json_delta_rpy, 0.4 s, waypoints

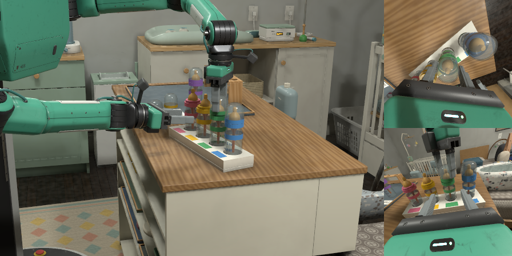R 604 9 974, 67 73 -14, 74 -67 0, 64. L 682 94 994, 0 0 -100, -2 -100 0, 53. Base. Camera 1116 -1316 1385, -33 90 -30, 94 35 1

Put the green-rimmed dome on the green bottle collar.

{"right": {"position": {"x": 0.4, "y": 0.1, "z": -0.2}, "rotation": {"roll": -0.2, "pitch": 0.1, "yaw": 0.1}}, "left": {"position": {"x": -0.1, "y": -0.4, "z": -7.0}, "rotation": {"roll": 0.3, "pitch": -0.2, "yaw": 0.0}, "grip": 0.47}, "base": {"forward": 0.0, "left": 0.0, "turn_left": -0.1}}
